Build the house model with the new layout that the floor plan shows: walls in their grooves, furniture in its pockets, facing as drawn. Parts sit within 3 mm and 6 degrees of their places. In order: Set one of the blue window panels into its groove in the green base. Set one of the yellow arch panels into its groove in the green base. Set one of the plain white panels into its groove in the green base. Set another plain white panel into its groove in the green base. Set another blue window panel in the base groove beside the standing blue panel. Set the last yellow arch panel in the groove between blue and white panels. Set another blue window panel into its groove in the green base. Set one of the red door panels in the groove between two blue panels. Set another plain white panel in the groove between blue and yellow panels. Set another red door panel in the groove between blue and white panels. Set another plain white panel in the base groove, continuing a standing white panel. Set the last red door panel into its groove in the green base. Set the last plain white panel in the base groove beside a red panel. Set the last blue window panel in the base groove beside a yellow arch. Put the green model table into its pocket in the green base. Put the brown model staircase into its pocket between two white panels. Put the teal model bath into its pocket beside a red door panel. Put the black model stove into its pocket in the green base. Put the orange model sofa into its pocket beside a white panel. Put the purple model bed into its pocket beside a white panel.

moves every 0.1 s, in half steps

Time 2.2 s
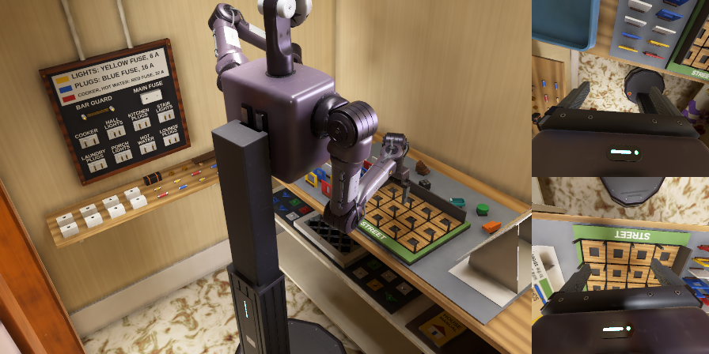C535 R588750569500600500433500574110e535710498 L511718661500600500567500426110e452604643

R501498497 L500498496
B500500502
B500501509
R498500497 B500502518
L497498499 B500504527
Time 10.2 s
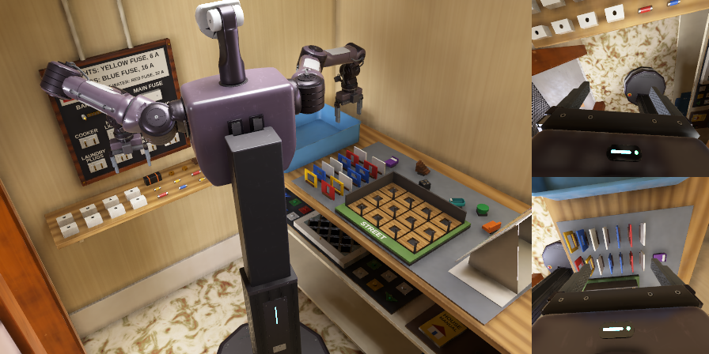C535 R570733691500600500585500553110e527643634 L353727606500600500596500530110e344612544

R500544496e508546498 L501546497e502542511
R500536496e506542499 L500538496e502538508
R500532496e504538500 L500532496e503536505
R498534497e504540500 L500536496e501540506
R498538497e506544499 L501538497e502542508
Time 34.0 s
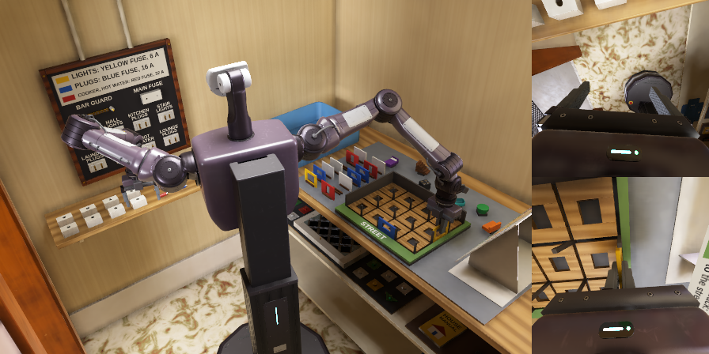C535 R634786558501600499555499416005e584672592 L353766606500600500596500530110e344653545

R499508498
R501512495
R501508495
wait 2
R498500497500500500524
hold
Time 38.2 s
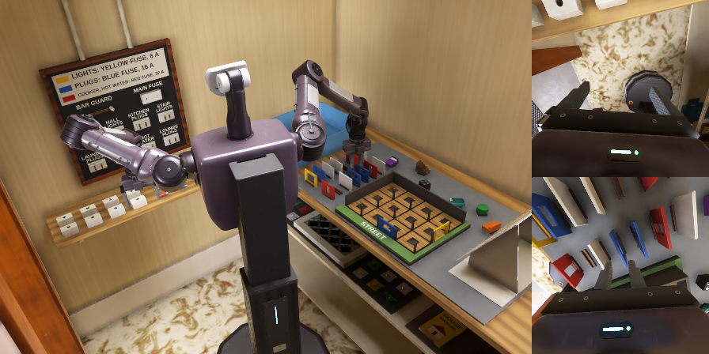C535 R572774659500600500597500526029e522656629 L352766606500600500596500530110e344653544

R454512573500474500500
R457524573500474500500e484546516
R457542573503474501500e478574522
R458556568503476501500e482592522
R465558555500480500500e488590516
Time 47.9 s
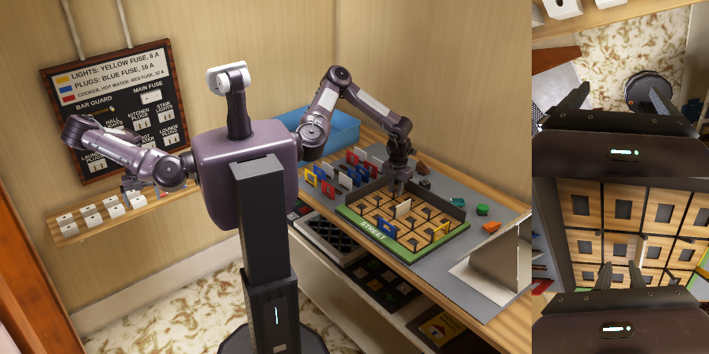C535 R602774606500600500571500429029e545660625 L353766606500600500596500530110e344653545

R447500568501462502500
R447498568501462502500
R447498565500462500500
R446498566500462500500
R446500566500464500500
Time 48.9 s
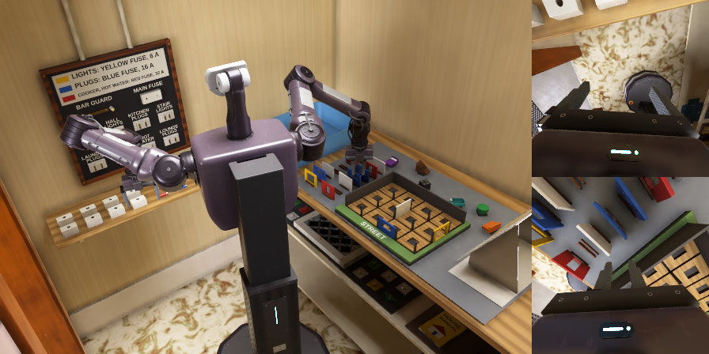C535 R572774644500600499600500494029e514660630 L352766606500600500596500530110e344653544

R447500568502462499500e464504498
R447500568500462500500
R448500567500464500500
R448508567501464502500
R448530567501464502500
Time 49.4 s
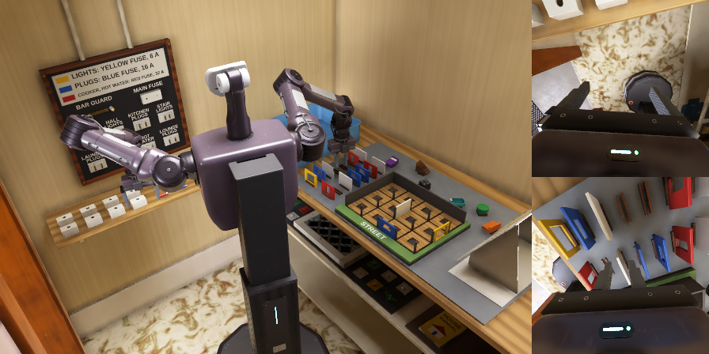C535 R557775664500600500595500530029e505662630 L352766606500600500596500530110e344653544

R450550566500464500500
R454562557500468500500
R464564546503474501500
R481546527503484501500e504550507
R492524509e495536503
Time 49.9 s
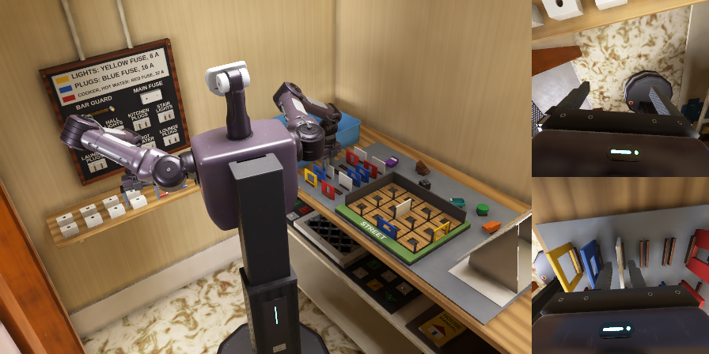C535 R546790678500600499584500555029e504677633 L352766606500600500596500530110e344653544

hold
R499500498500500500500
hold
hold
hold
hold
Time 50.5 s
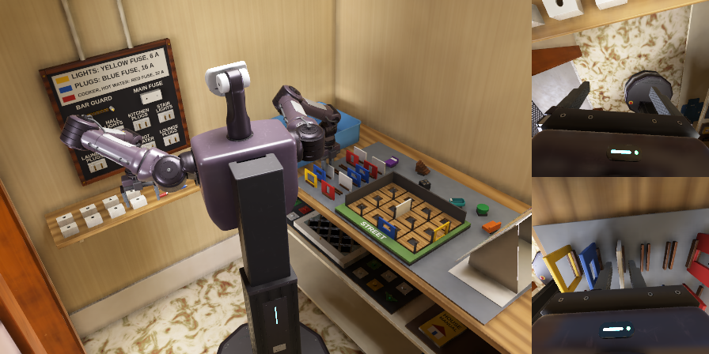C535 R545791678500600500584500555029e504679633 L352766606500600500596500530110e344653544

R502498496
hold
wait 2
R502498499500500500471
hold
hold
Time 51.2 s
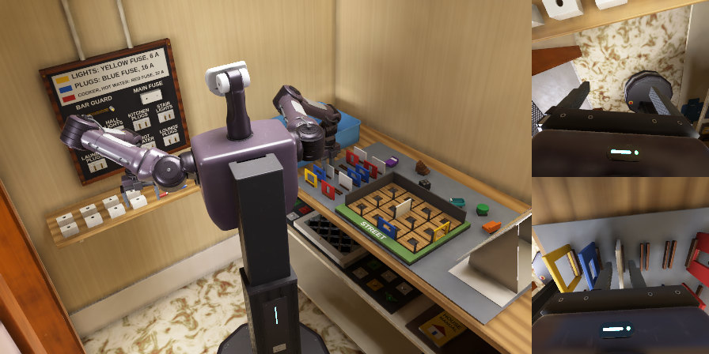C535 R546791678500600500584500555029e504679633 L352766606500600500596500530110e344653544

hold
hold
hold
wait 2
R501496497
R501488497
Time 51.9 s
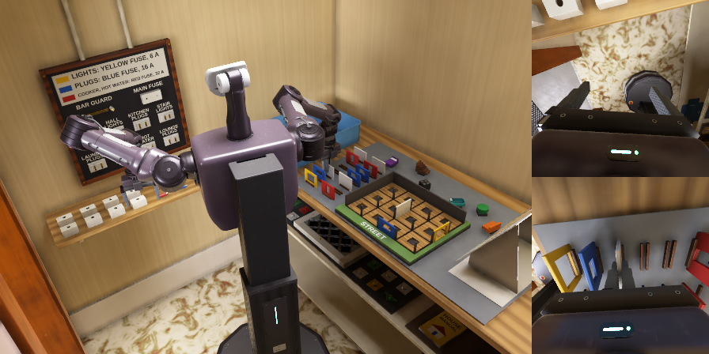C535 R546791678500600500584500555005e504679633 L352766606500600500596500530110e344653544

R501468495
R504444491
R512426477
R524418458
R533426442
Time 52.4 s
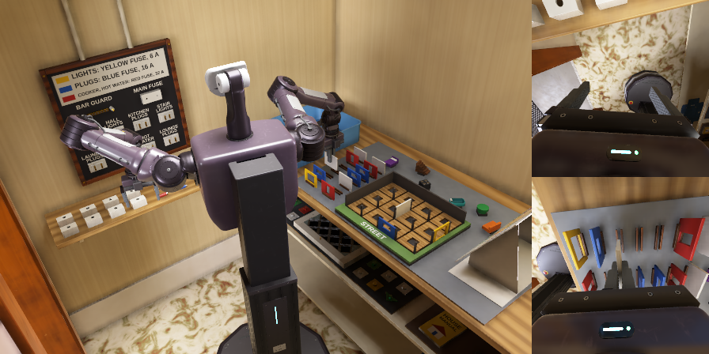C535 R550773672500600500584500555005e500668630 L352766606500600500596500530110e344653544

R541440430
R547462425e501476495
R546484423e509486499
R546496423
R547500422
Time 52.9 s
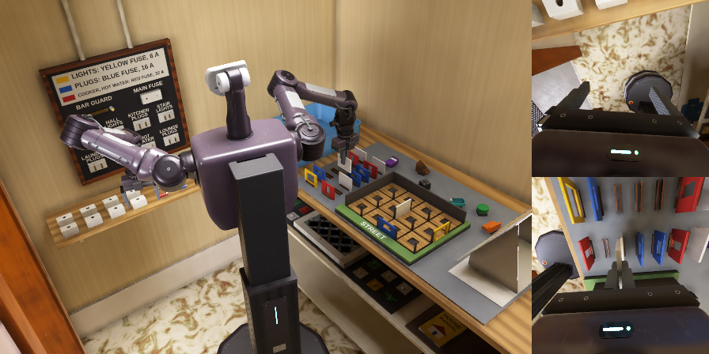C535 R562766651500600500584500555005e500662629 L352766606500600500596500530110e344653544

R547500422497500499500
R546498423496500498500
R546498423495500496500
R544498424494500497500
R544498424494500497500e529508506
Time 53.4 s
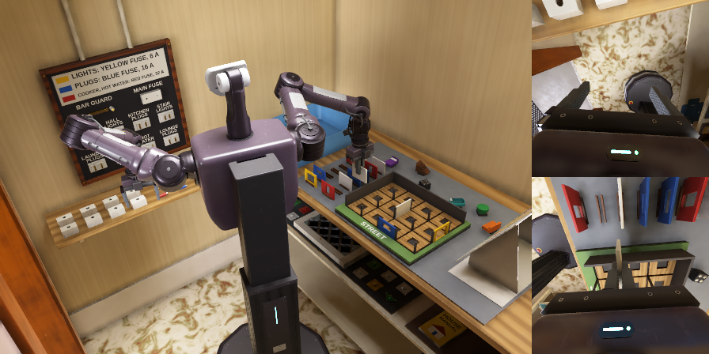C535 R574766630502600496584500555005e505665631 L352766606500600500596500530110e344653544

R543498427494500497500
R537498440495500496500
R527500454495500496500
R515502473496500498500
R506506487497500499500
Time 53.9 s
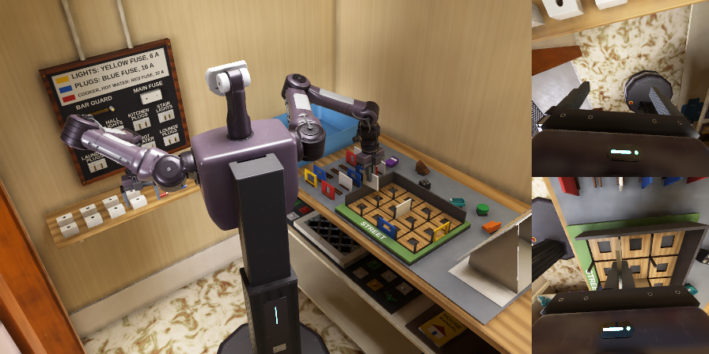C535 R582766618505600492584500555005e511668632 L352766606500600500596500530110e344653544

R501510495
R499512498
R500512500
hold
R501502497
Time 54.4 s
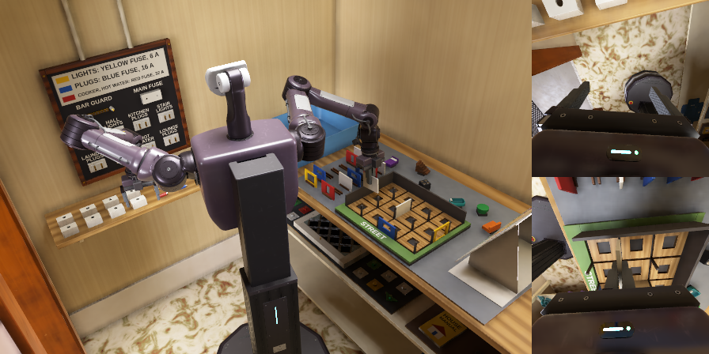C535 R582769618505599491583500555005e512670633 L352766606500600500596500530110e344653544

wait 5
R500498500
hold
R499500498
R499500498
hold
hold
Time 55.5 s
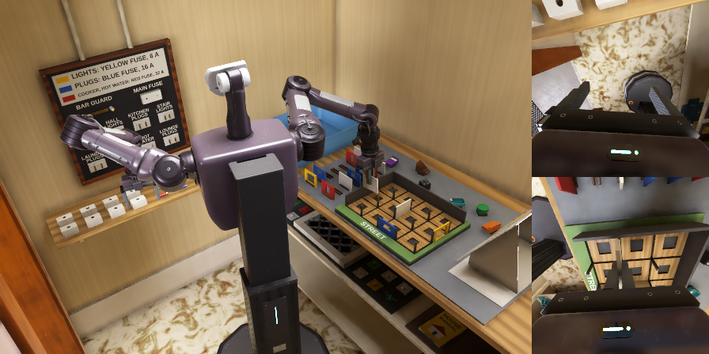C535 R582769618505599491583500555005e512670633 L352766606500600500596500530110e344653544

R501508497
R501516497
R500512500
R499506503
R502524499509500504500
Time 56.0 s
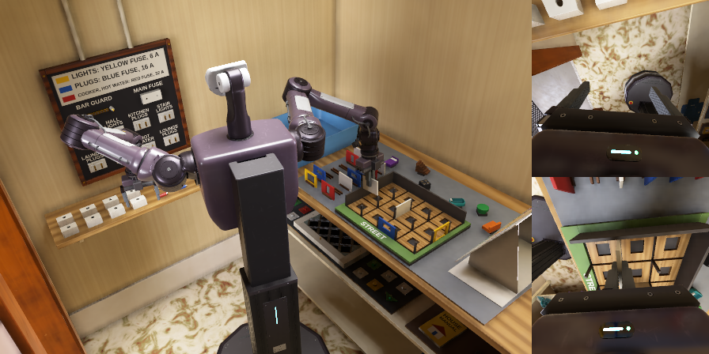C535 R582772618505599492584500555005e512671633 L352766606500600500596500530110e344653544

R504548495517500509500
R502562496514500508500
R503560498507500505500
R502536499
R499512498500500500500
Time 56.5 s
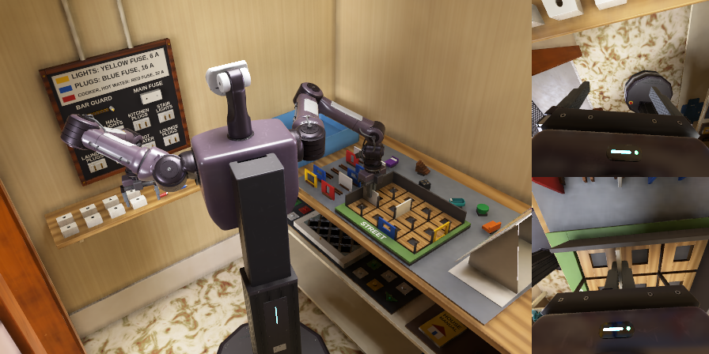C535 R583785618500600500584500555005e522678634 L353766606500600500596500530110e344653545

R497502495
R494502494
R494502494
R494500494
hold
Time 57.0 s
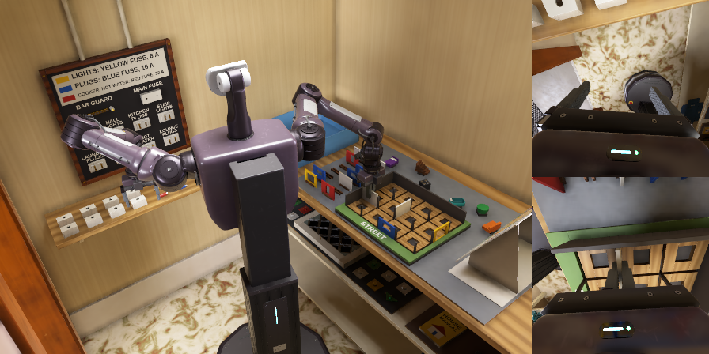C535 R582786617501600500584499555005e521678634 L353766606500600500596500530110e344653545

R494500494
R498506497
R502512499
R502510499
hold
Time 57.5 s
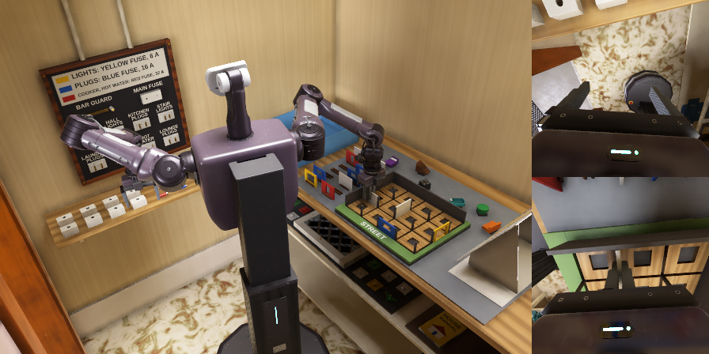C535 R582788617500600500584500555005e523680634 L352766606500600500596500530110e344653544

hold
R500500500500500500524
hold
hold
hold
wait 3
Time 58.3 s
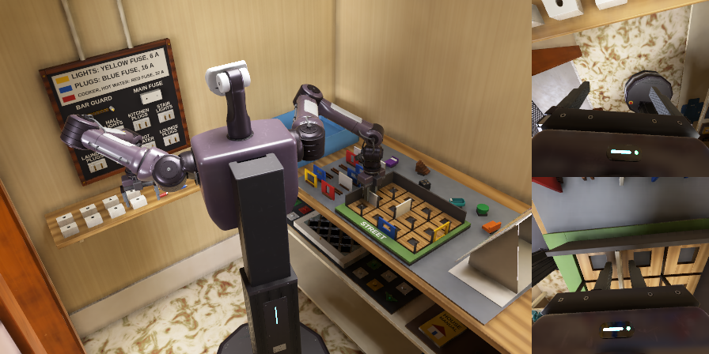C535 R582788617500600500584500555029e522680634 L352766606500600500596500530110e344653545

hold
R501494497
R501484497
R499466505e490472499
R495442519
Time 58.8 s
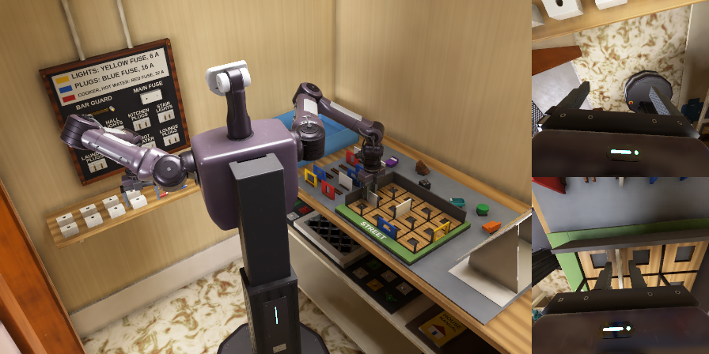C535 R582784618500600500584500555029e522677634 L353766606500600500596500530110e344653545

R491438540
R484452565
R483472582
R482488589
R481502592
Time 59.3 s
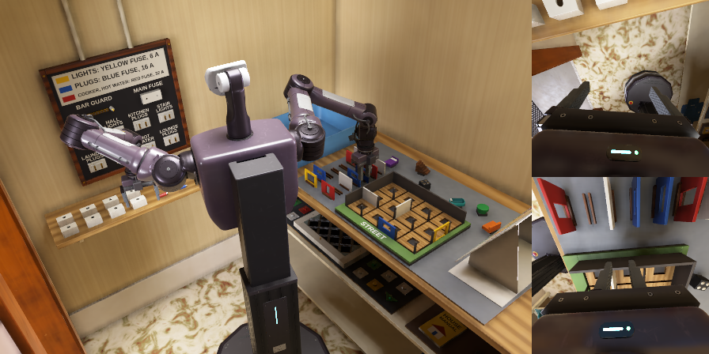C535 R578773637500600500584500555029e514669633 L352766606500600500596500530110e344653545

R482514589
R481532583
R483550575
R489558557
R493558532e516534504
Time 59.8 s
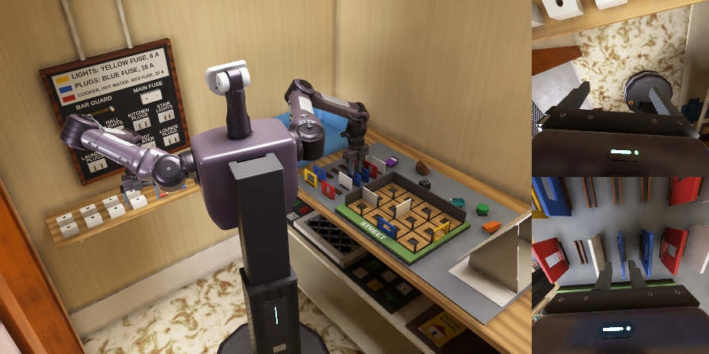C535 R573784659500600499584501555029e515675634 L352766606500600500596500530110e344653544

R497546511e517526502
R498524501
R499508498
hold
hold
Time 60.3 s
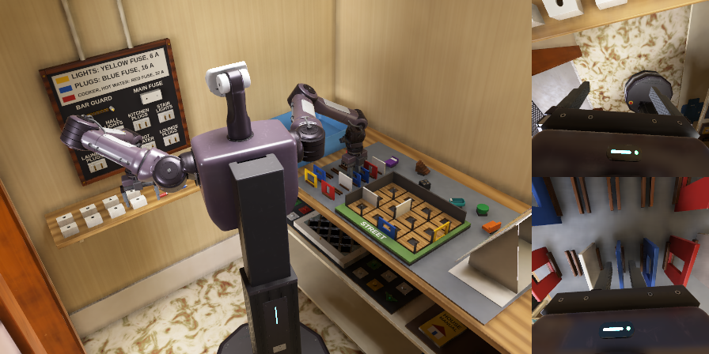C535 R573791660500600500584500555029e518679634 L352766606500600500596500530110e344653544

hold
hold
hold
R501498497
hold
R501498497500500500471
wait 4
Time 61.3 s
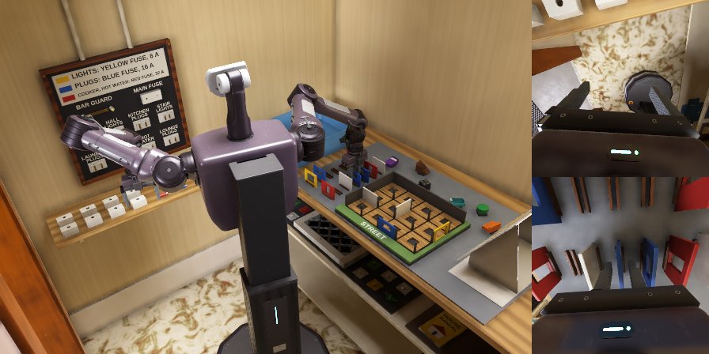C535 R573791660500600500584500555029e518679634 L352766606500600500596500530110e344653544

hold
hold
hold
hold
R499492498
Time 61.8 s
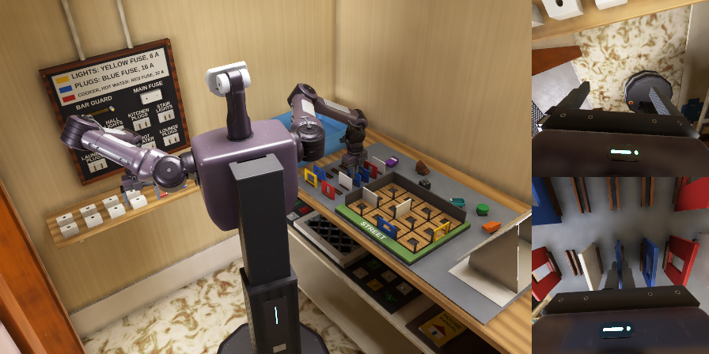C535 R573791660500600500584500555005e518679634 L352766606500600500596500530110e344653544

R501480497
R503458489
R506438474
R510424453
R514422436
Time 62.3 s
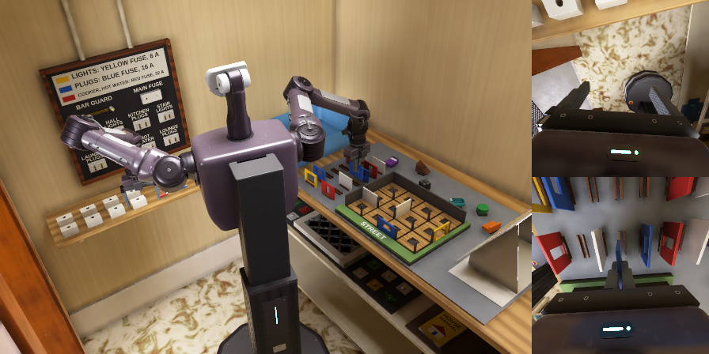C535 R574776653500600500584500555005e514671633 L352766606500600500596500530110e344653544

R519432424
R520448419
R521470416e505484497
R521488416e512494500
R521498416e515502503
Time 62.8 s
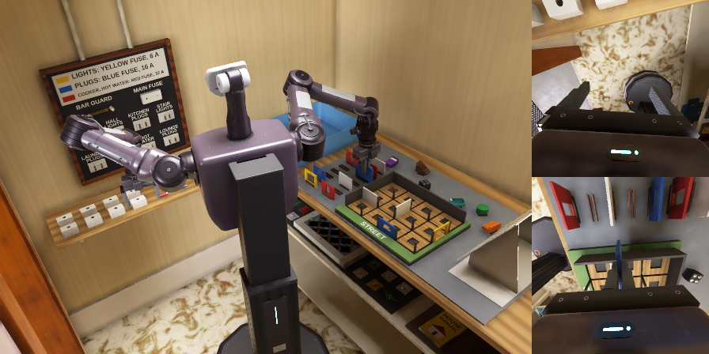C535 R580766631500600500584500555005e514664632 L352766606500600500596500530110e344653544

R521500416
R521500416
R521500416
R521498416
R521498416
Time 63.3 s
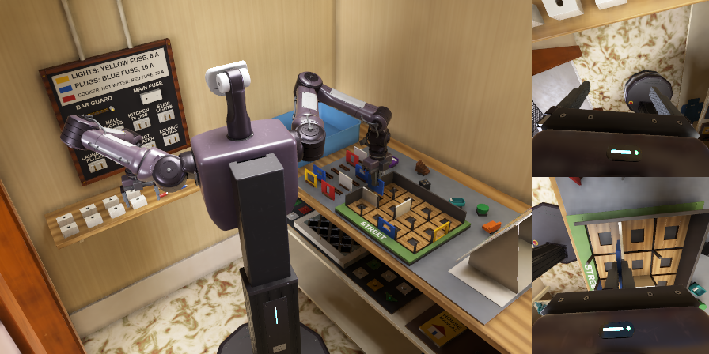C535 R586766608500600500584500555005e523667632 L352766606500600500596500530110e344653544

R521500416e550500494
R521500416e559482487
R519498417e560488484
R519498417e560502484
R519500417e558514485
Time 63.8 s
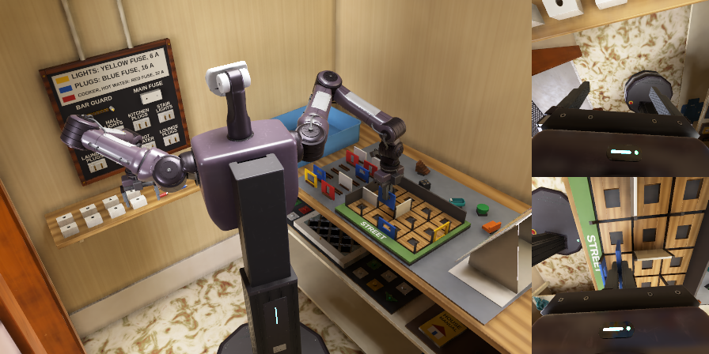C535 R591766585500600500584500555005e540666629 L353766606500600500596500530110e344653544

R520500419497500499500
R521498416496500498500
R521496416495500496500e554502473
R519498417495500496500e554488466
R517498418495500496500
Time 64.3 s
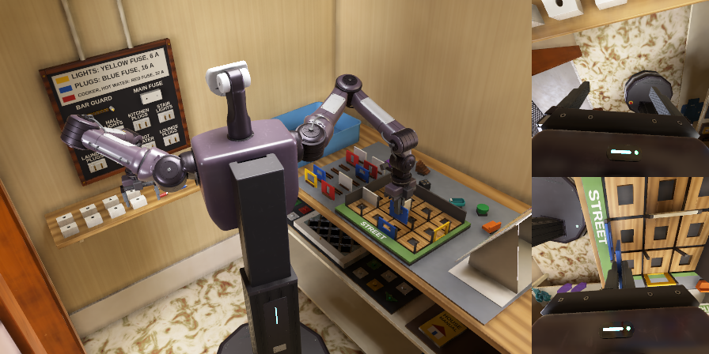C535 R597766562502600496584500555005e557668621 L353766606500600500596500530110e344653545

R518498423494500497500
R517498433494500497500
R511498452495500496500
R506500471496500498500
R503504485496500498500
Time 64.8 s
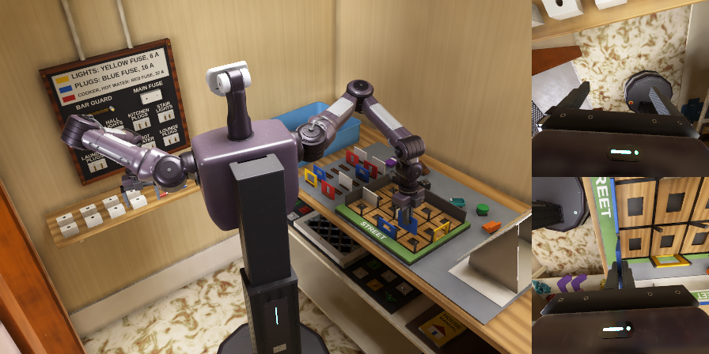C535 R601766549505600492583500555005e566671615 L353766606500600500596500530110e344653545

R499510494
R499512498
R499512498
R499508498
R500504500
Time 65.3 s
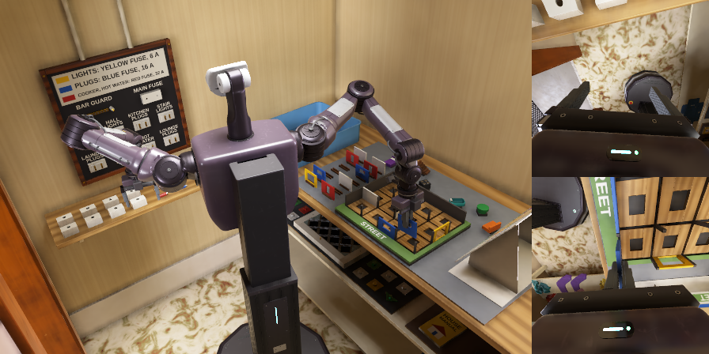C535 R600769549506599491584500555005e566672615 L353766606500600500596500530110e344653545

hold
hold
R501500497
R499508498
R497514499
R496510500
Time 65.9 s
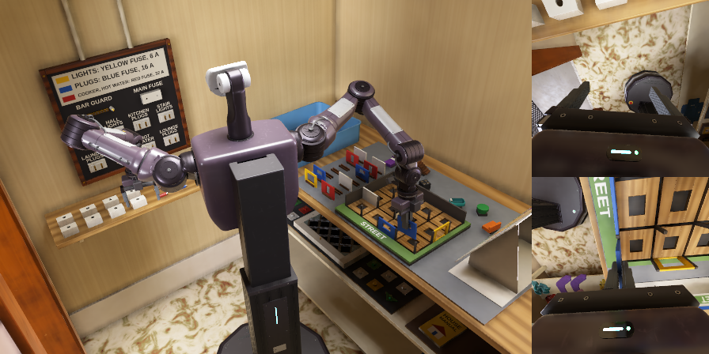C535 R600771549506599491584500555005e567672615 L353766606500600500596500530110e344653545

R497508502503500501500
R501524497507500505500
R503548494515500510500
R504562495514500508500
R503560498507500505500
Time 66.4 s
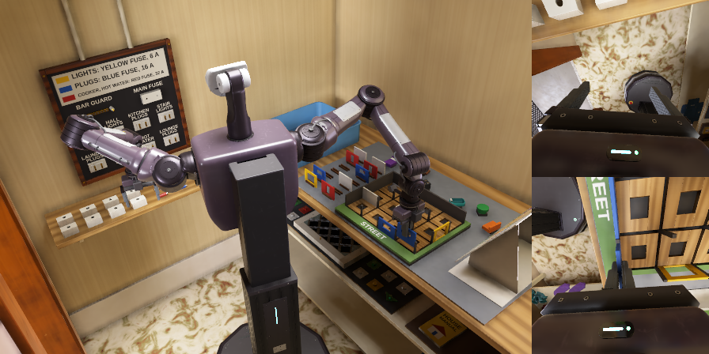C535 R601781549501600499584500555005e575675607 L353766606500600500596500530110e344653545

R501536497
hold
R498502497
R495502496
R493502492
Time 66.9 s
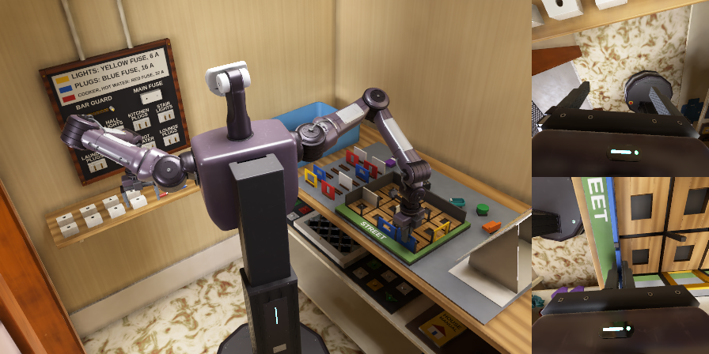C535 R601785549500600500584500555005e577676605 L352766606500600500596500530110e344653545

R493502492
hold
R494500494
R498506497
R502512499
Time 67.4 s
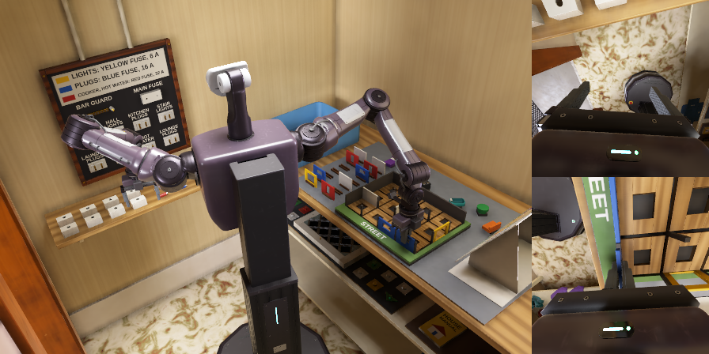C535 R600787548500600500583500555005e577676604 L353766606500600500596500530110e344653545

hold
hold
R500500500
hold
R500500500502500499524
hold
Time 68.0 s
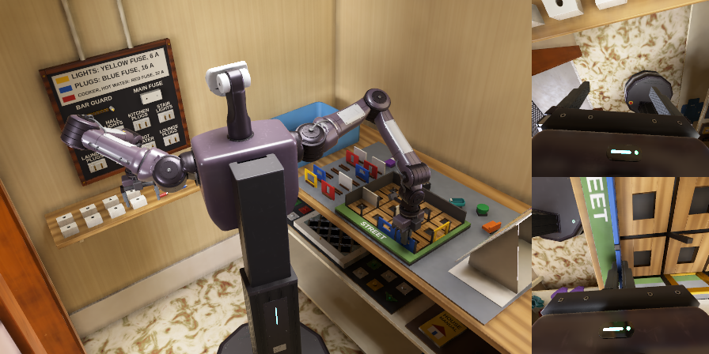C535 R601788549500600500584500555005e578676604 L353766606500600500596500530110e344653545

R499500498500500500500
hold
R501498497
hold
R499498498
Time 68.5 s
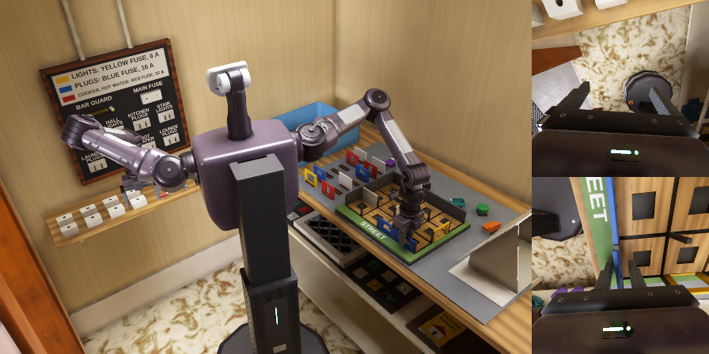C535 R601788549500600500583500555029e578676604 L353766606500600500596500530110e344653545

R497492502
R492480507
R482458522
R471442542
R461444557
